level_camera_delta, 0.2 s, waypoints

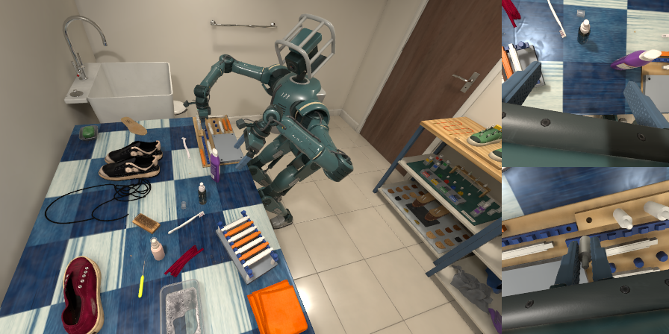R -201 773 1122, 0 100 -1, -29 1 96, 15. L 10 579 661, -50 86 -6, -10 1 99, 110. Base. Camera 1594, 7 69 72, 100 -10 0

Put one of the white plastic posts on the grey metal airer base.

R541491490500500500494 L500500500 B500500500
